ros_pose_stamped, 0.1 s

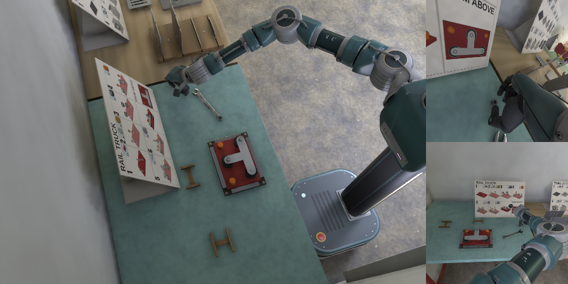R 630 -513 7, 0 0 -100, 56 -83 0, 13, tips 17 28 106, 18 67 108, 6 43 74, -10 40 66, -22 39 60. Base. Camera 730 291 1245, -12 -40 -91, -96 29 0
pose: {position: {x: 0.6305, y: -0.5127, z: 0.0070}, orientation: {x: -0.956, y: -0.294, z: -0.002, w: 0.000}}
gripper: {position: 0.0126}
thumb: {thumb_x: 0.0169, thumb_y: 0.0275, thumb_z: 0.1065}
index: {index_x: 0.0178, index_y: 0.0669, index_z: 0.1079}
middle: {middle_x: 0.0060, middle_y: 0.0434, middle_z: 0.0739}
ring: {ring_x: -0.0098, ring_y: 0.0403, ring_z: 0.0660}
little: {little_x: -0.0215, little_y: 0.0391, little_z: 0.0595}
base: {forward: 0.0000, left: 0.0000, turn_left: 0.000}

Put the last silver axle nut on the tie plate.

pose: {position: {x: 0.6315, y: -0.5117, z: 0.0028}, orientation: {x: -0.956, y: -0.294, z: 0.001, w: -0.003}}
gripper: {position: 0.0125}
thumb: {thumb_x: 0.0171, thumb_y: 0.0276, thumb_z: 0.1065}
middle: {middle_x: 0.0065, middle_y: 0.0435, middle_z: 0.0737}
ring: {ring_x: -0.0099, ring_y: 0.0403, ring_z: 0.0655}
little: {little_x: -0.0213, little_y: 0.0391, little_z: 0.0596}
